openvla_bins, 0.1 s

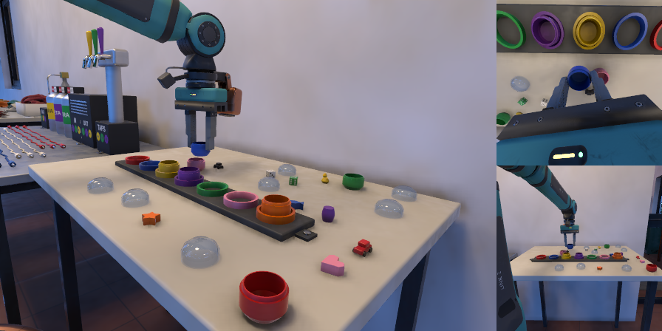R -107 -50 681, -3 97 23, -86 -15 50, 42. Camera 191, 4 -97 -23

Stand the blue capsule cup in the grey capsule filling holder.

109 127 131 128 128 128 92
